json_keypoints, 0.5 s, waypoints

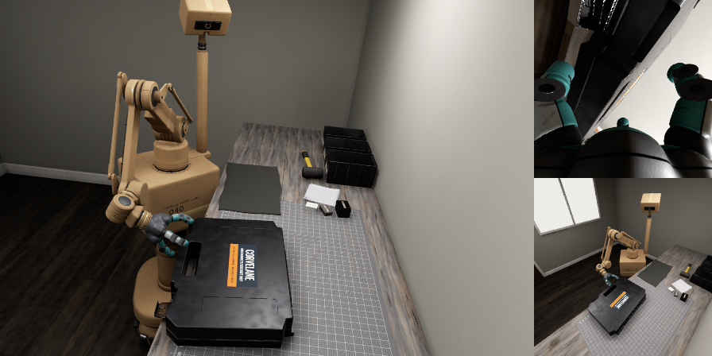R 530 -228 91, 53 69 -49, 30 39 87, 123, tips 0 -75 119, 61 35 119, -61 35 120. Camera 1458 -717 893, -65 60 -47, 64 76 8
{"arm": {"points": [465.4, -310.5, 150.3, 507.9, -256.2, 28.9, 551.2, -200.4, 153.0], "thumb": [0.0, -75.2, 119.1], "index": [60.9, 35.1, 119.5], "middle": [-60.5, 34.9, 119.5]}}

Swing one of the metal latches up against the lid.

{"arm": {"points": [407.0, -295.6, 127.9, 444.8, -238.1, 7.1, 482.8, -179.1, 128.5], "thumb": [0.0, -71.2, 119.3], "index": [61.2, 35.5, 119.4], "middle": [-61.1, 35.3, 119.4]}}
